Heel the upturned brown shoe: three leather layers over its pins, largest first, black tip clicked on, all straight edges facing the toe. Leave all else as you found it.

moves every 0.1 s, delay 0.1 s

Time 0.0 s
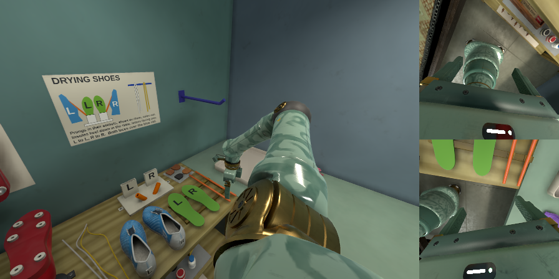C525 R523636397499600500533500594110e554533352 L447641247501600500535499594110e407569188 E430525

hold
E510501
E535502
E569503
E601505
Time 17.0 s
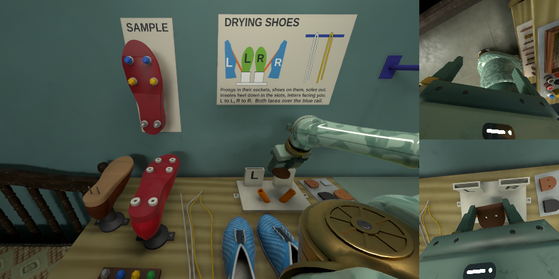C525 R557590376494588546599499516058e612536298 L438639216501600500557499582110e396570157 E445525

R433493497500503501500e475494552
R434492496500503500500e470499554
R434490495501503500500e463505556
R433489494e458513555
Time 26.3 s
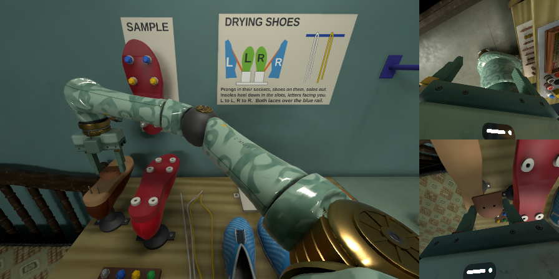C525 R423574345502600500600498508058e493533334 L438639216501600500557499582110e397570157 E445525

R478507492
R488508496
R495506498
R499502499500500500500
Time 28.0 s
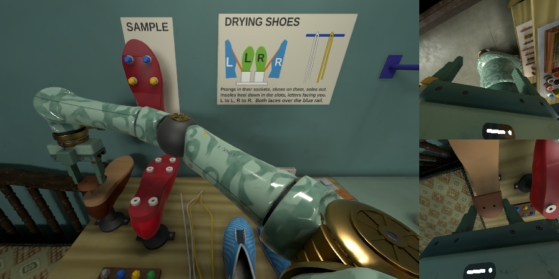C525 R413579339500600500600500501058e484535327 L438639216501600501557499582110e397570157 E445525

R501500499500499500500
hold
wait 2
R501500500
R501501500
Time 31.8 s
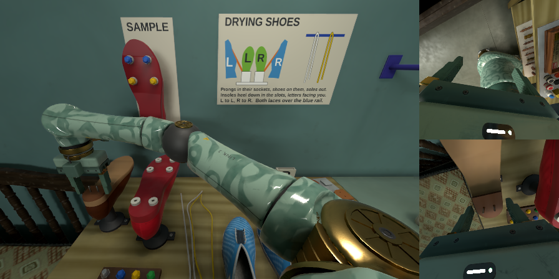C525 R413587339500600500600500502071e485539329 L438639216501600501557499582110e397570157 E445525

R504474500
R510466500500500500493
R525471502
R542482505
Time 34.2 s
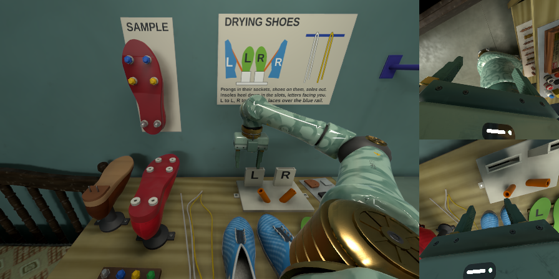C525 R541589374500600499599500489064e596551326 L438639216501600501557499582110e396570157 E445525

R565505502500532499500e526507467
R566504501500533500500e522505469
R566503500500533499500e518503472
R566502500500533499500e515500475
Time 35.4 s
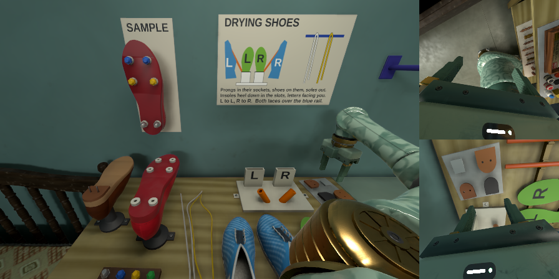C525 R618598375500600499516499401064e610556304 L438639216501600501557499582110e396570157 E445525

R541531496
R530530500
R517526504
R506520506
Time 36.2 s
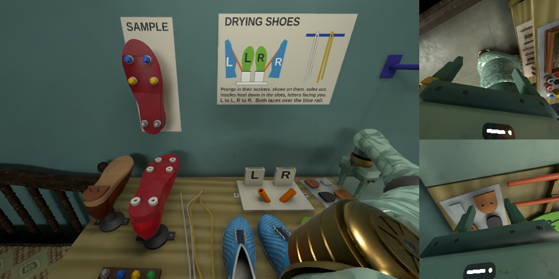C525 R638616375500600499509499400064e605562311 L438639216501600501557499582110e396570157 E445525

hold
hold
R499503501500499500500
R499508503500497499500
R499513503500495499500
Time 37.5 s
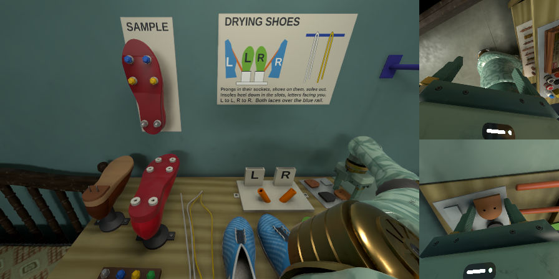C525 R638623376501600500515500401064e604565312 L438639216501600501557499582110e396570157 E445525

R500499500500500500460
R500500499500500500490
R500500499500500500490
R500500500500500500490
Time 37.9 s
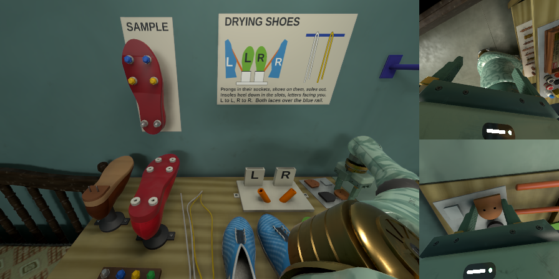C525 R638623376501600500515500401052e604565312 L438639216501600501557499582110e396570157 E445525

hold
R500499500
hold
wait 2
R501494498
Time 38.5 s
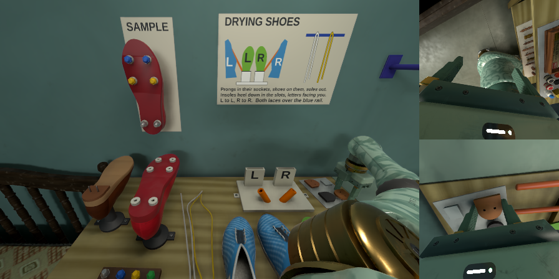C525 R638623376501600500515500401052e604565312 L438639216501600501557499582110e396570157 E445525

R500485496
R496472494e508494490
R489461494e509491487 Le500499500
R473456498500497500500
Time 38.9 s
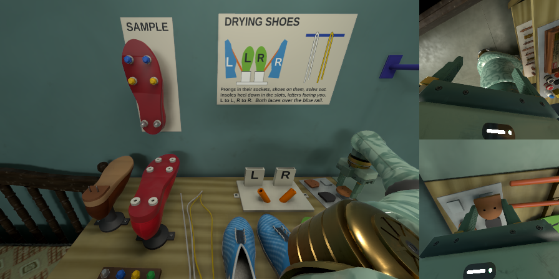C525 R637615375501600501515500401052e606564309 L438639216501600500557499582110e396570157 E445525

R458458502499493500500
R446463505499483501500
R441468505499473501500e502486500
R438475504499466501500e499493504
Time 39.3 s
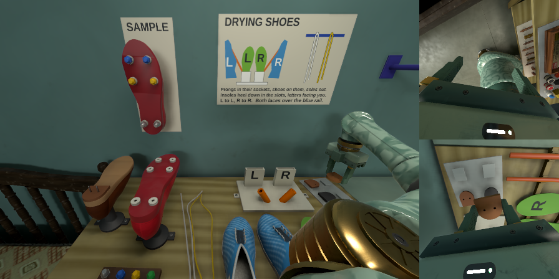C525 R619599375501600500532500405052e610558304 L438639216501600500557499582110e396570157 E445525

R435481503499463501500e497494508
R433488502499462501500e495497511
R432492501499462501500e493499514
R432495500499462501500e490501519
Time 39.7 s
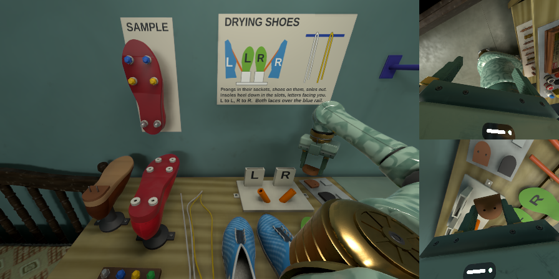C525 R592592376502600500574499433052e609555307 L438639216501600500557499582110e396570157 E445525

R431496499499461501500e487501523
R431497500500462501500
R431497500500465501500
R432496499499474501500e479493530
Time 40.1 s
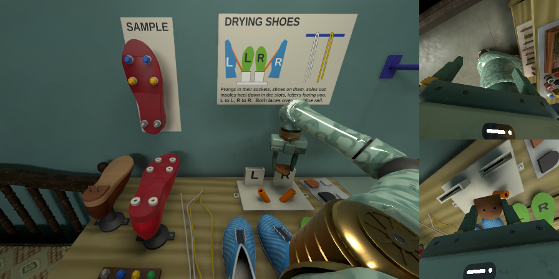C525 R565590376502600501598499480052e604555315 L438639216501600500557499582110e396570157 E445525

R432494498499483501500e474491533
R432492497500492501500e470488533
R432491496500497501500e467487533
R434490494e463488532
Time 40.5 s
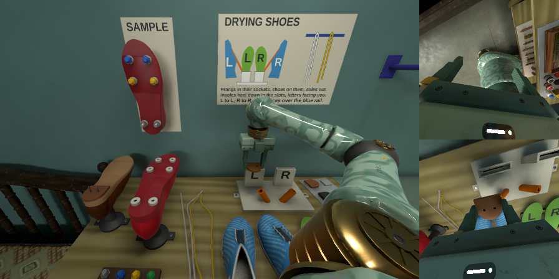C525 R537588374501600500600499502052e593551329 L438639216501600500557499582110e396570157 E445525

R434487493
R434485492
R435483491
R436482490
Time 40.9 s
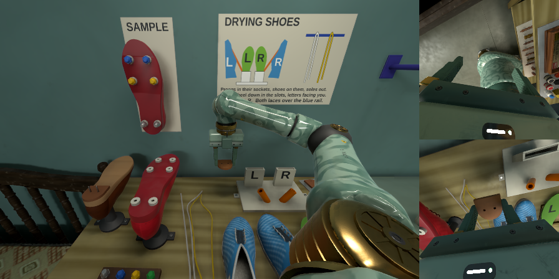C525 R506582370501600499600499502052e571544344 L438639216501600500557499582110e396570157 E445525

R436482488
R436483487
R436485484501500500500e444482509
R437488481
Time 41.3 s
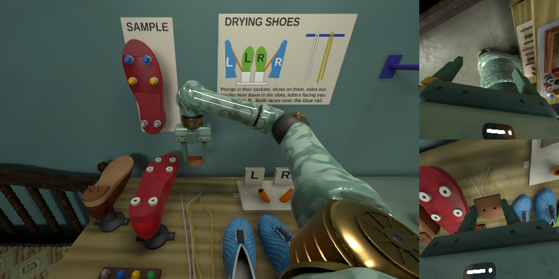C525 R483576366501600499600499502052e554540349 L438639216501600500557499582110e396570157 E445525

R438492477
R439496474
R440499472
R440501470
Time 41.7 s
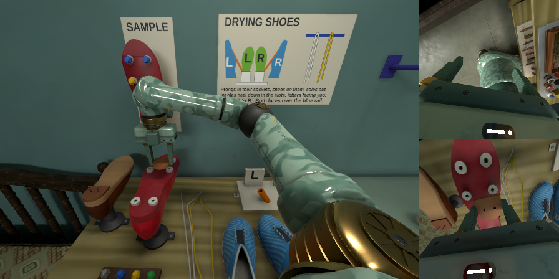C525 R454574354502600500600498502052e525533348 L438639216501600500557499582110e396570157 E445525

R440501470
R441504474
R443507479
R449510486
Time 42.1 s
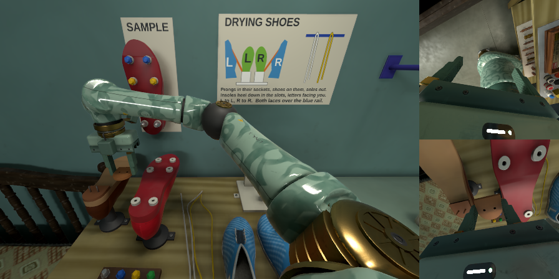C525 R430576343502600499600498502052e501532340 L438639216501600500557499582110e397570157 E445525

R456511492
R467510497
R477507499
R487504501
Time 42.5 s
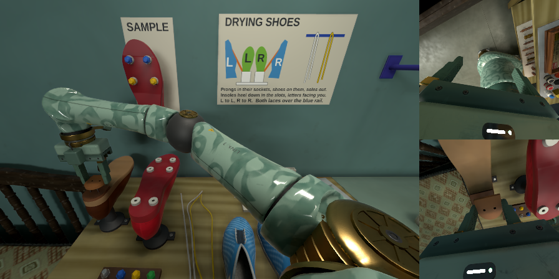C525 R416579340502600499600499502052e488534331 L438639216501600500557499582110e397570157 E445525

R494502501
R498500501
hold
hold
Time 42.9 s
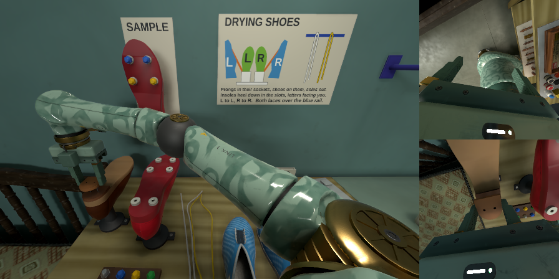C525 R413580340501600500600499502052e483535327 L438639216501600501557499582110e397570157 E445525

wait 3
R501501500
R501502500
R501502500500500501500
R501502500
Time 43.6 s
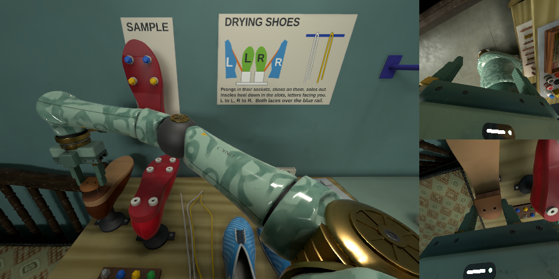C525 R413581340500600500600500502052e484536328 L438639216501600501557499582110e397570157 E445525

R501503500
R500504499
R500504499
R501505500
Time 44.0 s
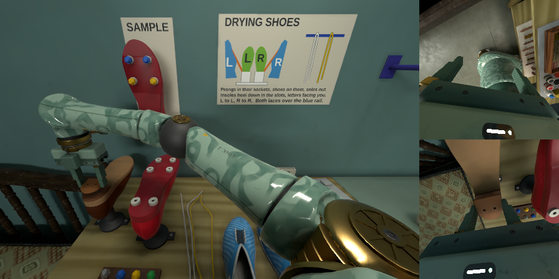C525 R413583340500600500600500502052e484536328 L438639216501600501557499582110e397570157 E445525

R501504500
R501504500
R500504500
R500505500
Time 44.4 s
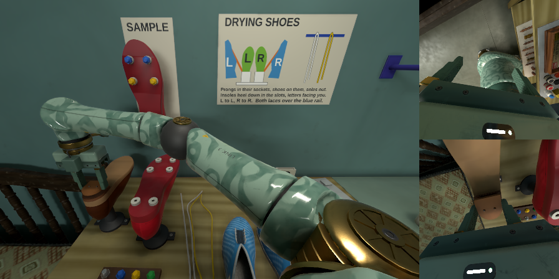C525 R413585340500600500600500502052e485538329 L438639216501600501557499582110e396570157 E445525

R501505500
R501505500
R501504500
R500504500
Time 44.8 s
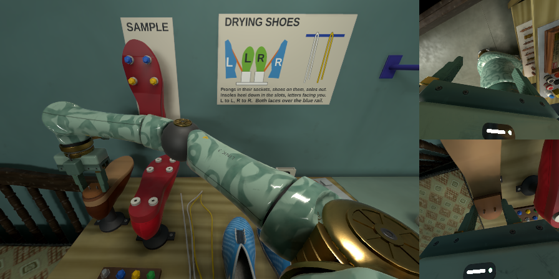C525 R413587340500600500600500502052e485539329 L438639216501600501557499582110e396570157 E445525

hold
hold
hold
R500502500500500500513
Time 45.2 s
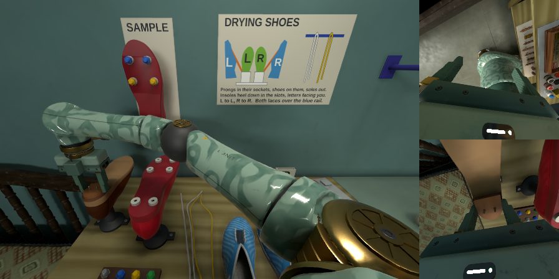C525 R413587340500600500600500502052e484539329 L438639216501600501557499582110e396570157 E445525

R500500500
R500500500
hold
hold
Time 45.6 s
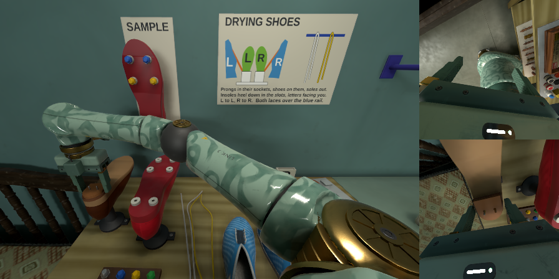C525 R413587340500600500600500502065e485539329 L438639216501600501557499582110e397570157 E445525

hold
hold
R501492500
R502484500
R506473500
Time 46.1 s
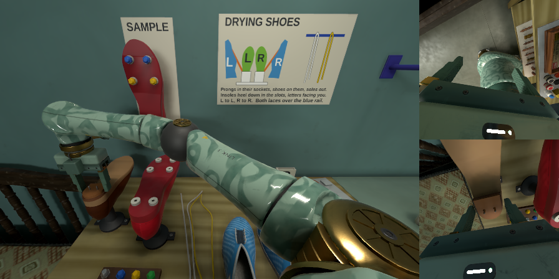C525 R413585340500600500600500502065e485539329 L438639216501600500557499582110e397570157 E445525

R513468500
R530473503
R547486506500499500500
R559495514500496500500
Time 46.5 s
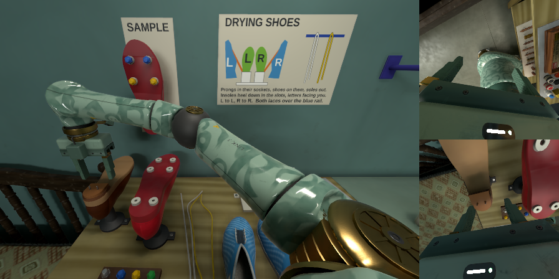C525 R422575341500600500600500502065e491533333 L438639216501600501557499582110e397570158 E445525

R563498520500492499500
R564499525499487499500
R563499528499484499500
R562500530499480499500
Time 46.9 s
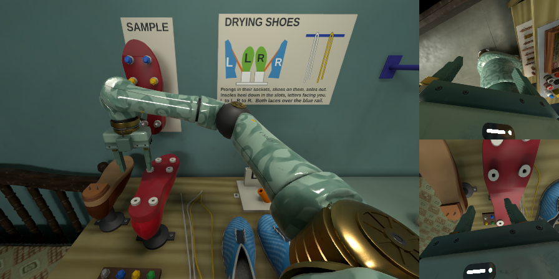C525 R450574352499600500598500519065e521534348 L438639216501600501557499582110e397570157 E445525

R562500530499478499500
R563503527500477499500
R564506524500476499500
R565511520500476499500
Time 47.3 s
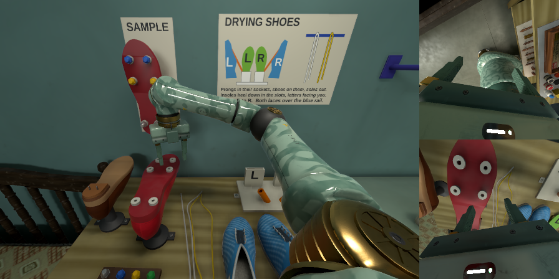C525 R475575363499600500587500549065e545539350 L438639216501600501557499582110e396570157 E445525

R566514517499476499500
R566517514499477499500
R566518512500476499500
R566517510500476499500
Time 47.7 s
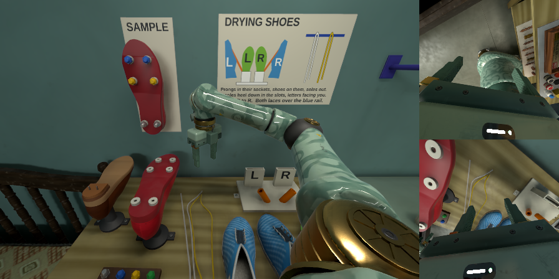C525 R502581370500600500566500575065e568545345 L438639216501600501557499582110e396570157 E445525

R567516509500476499500
R567514508499477499500
R566512507499477500500
R567510505500477500500
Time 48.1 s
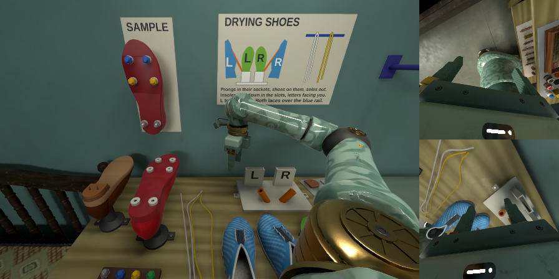C525 R529587374500600500538500593065e588547333 L438639216501600501557499582110e396570157 E445525

R568509504500476500500
R568507503500476499500e530510467
R567505502500477499500e524514470
R567504501500478500500e521516470
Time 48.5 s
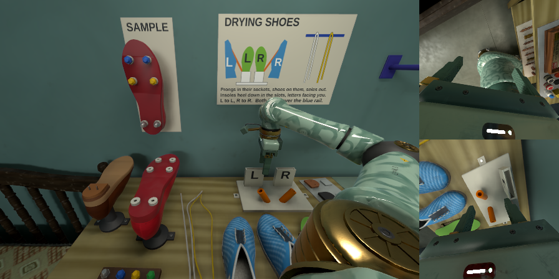C525 R553590375500600500509500600065e599549323 L438639216501600501557499582110e396570157 E445525

R568503500500480500500e517515473
R568504501500484499500e512516478
R567506503500487499500e507518484
R565512507500492499500
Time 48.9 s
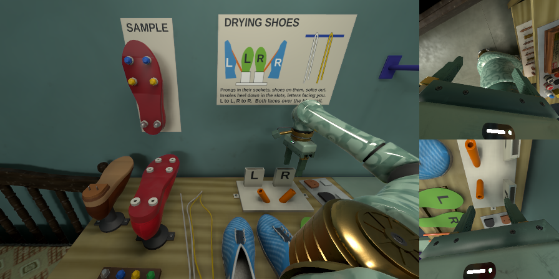C525 R585592377500600500481500598065e607558310 L438639216501600501557499582110e396570157 E445525

R563518512500496500500
R557527517
R549533522e483522520
R536535522e481519522
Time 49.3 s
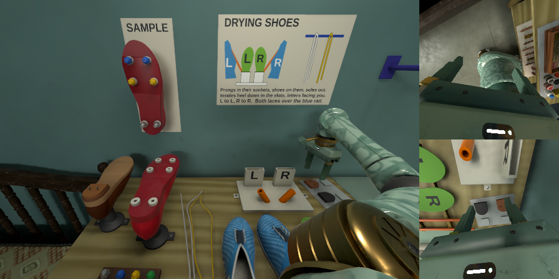C525 R606601382499600499478500598065e605563311 L438639216501600501557499582110e396570157 E445525

R525533520
R515527516
R507521512
R502513508
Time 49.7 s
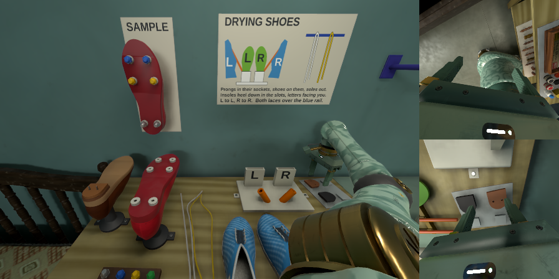C525 R616614389499600499478501598065e598568319 L438639216501600501557499582110e396570157 E445525

R500506504
hold
R500499501
hold
hold
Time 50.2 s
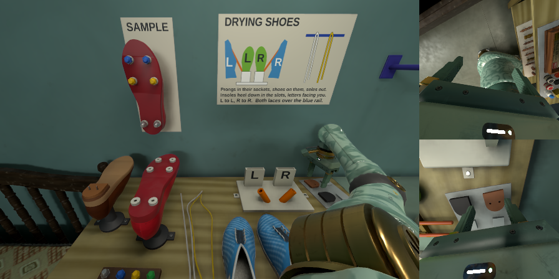C525 R616616390500600500478500598065e597569321 L438639216501600500557499582110e396570157 E445525

hold
R499501503500499500497
R499503506
R499506507
R500509506500501500500
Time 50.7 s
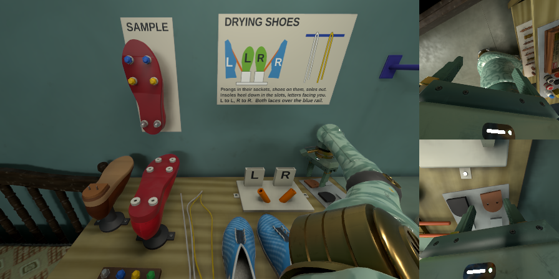C525 R616617392500600500477500597062e596568322 L438639216501600501557499582110e396570157 E445525

R500511503
R500511501
R500508500
R500505500e501498501
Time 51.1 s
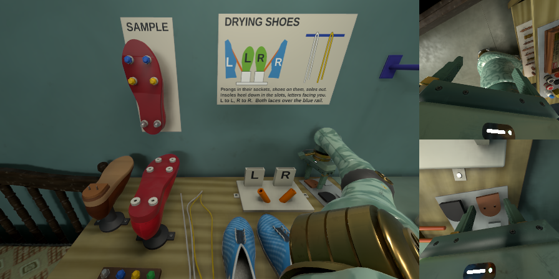C525 R616622393500600500478500598062e594568324 L438639216501600501557499582110e396570157 E445525

Re502496500
hold
hold
hold
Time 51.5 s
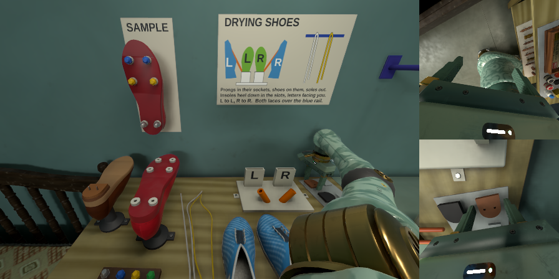C525 R616623394500600500478500598062e594567324 L438639216501600500557499582110e396570157 E445525

R500500500500500500460
R500500500500500500460
R500499500500500500460
R501499499500500500490
R501499499500500500490
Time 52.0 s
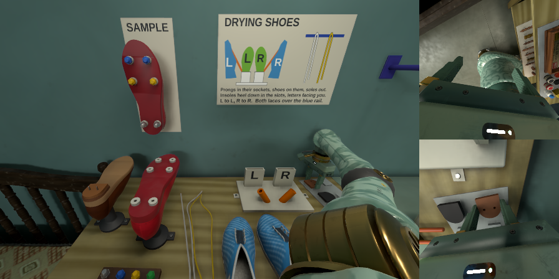C525 R616623394500600500478500598046e594567324 L438639216501600500557499582110e396570157 E445525

R500500499500500500490
R500500500
hold
hold
hold
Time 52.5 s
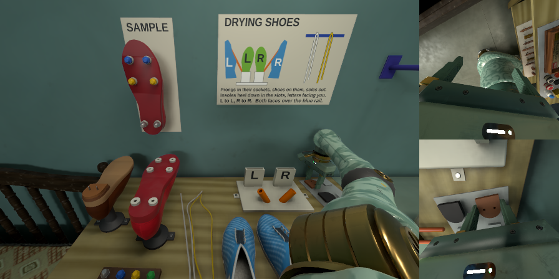C525 R616623393500600500478500598046e594567324 L438639216501600501557499582110e396570157 E445525

hold
R500493498
R500485496
R498473492
R493462487
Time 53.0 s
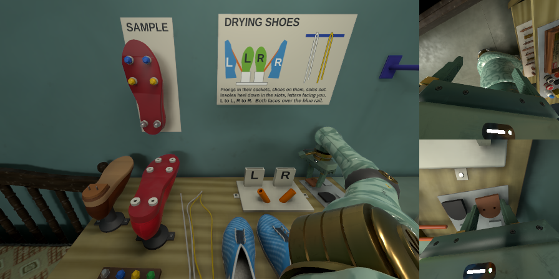C525 R616617392500600500478500598046e597567322 L438639216501600500557499582110e396570157 E445525

R482455480
R470454474
R459459473499502500500e518488477
R451465475499504500500e514482482 Le500501500
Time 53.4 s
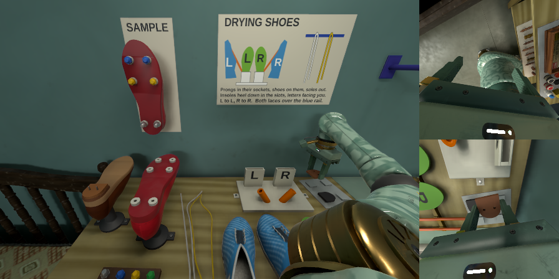C525 R607601384501600501478499598046e603564314 L438639216501600500557499582110e396570157 E445525

R443474481499507501500e509477491
R438481487499511501500e503477501
R435488492499516501500e497479510
R434493496499519501500e492481517
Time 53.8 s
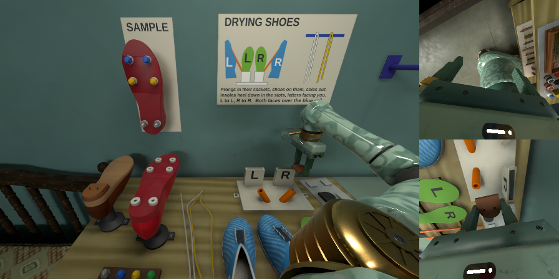C525 R580591376502600501494499600046e607554311 L438639216501600500557499582110e396570157 E445525

R432496498499522501500e487484523
R432497499500523501500
R432496498500523501500
R433494497500523501500
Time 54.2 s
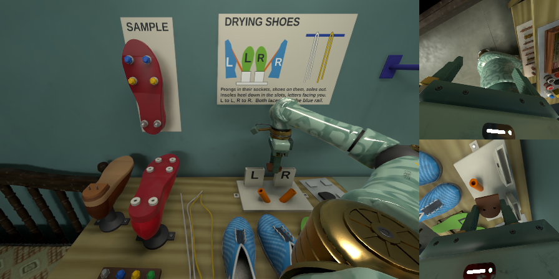C525 R553589375501600500525500597046e600547321 L438639216501600500557499582110e396570157 E445525

R433493496500523501500e469494534
R434491496500523501500e465500534
R433489495501524500500
R435488493501524500500
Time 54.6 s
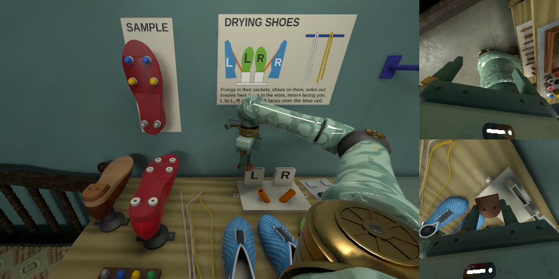C525 R525586373501600500555500583046e585546335 L438639216501600500557499582110e396570157 E445525

R435486491500523501500
R436484490500523501500
R437482490500523500500
R438482489501524500500
